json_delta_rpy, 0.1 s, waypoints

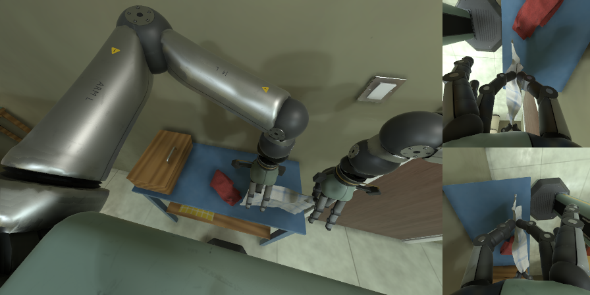R 372 -251 241, 0 0 -100, -100 1 0, 0, tips 0 -10 145, 23 87 142, 0 7 146, -23 78 145. L 370 -56 241, 0 0 -100, 100 0 0, 0, tips 0 10 146, 23 -78 145, 0 -7 148, -23 -78 145. Base. Camera 128 15 728, 60 14 -78, 23 -97 0

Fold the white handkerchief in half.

{"right": {"position": {"x": 8.2, "y": -5.4, "z": -22.6}, "rotation": {"roll": -0.1, "pitch": -0.2, "yaw": 0.3}, "thumb": {"thumb_x": 0.0, "thumb_y": 24.6, "thumb_z": -13.7}, "index": {"index_x": 0.0, "index_y": 3.0, "index_z": -1.7}, "middle": {"middle_x": 0.0, "middle_y": -34.2, "middle_z": -23.4}, "ring": {"ring_x": 0.0, "ring_y": 0.2, "ring_z": 0.0}}, "left": {"position": {"x": 7.8, "y": -5.9, "z": -21.3}, "rotation": {"roll": -0.1, "pitch": 0.1, "yaw": 0.7}, "thumb": {"thumb_x": 0.0, "thumb_y": -27.9, "thumb_z": -17.0}, "index": {"index_x": 0.0, "index_y": -0.4, "index_z": 0.2}, "middle": {"middle_x": 0.0, "middle_y": 39.7, "middle_z": -27.6}, "ring": {"ring_x": 0.0, "ring_y": 0.1, "ring_z": 0.1}}, "base": {"forward": -0.1, "left": -0.2, "turn_left": 0.0}}
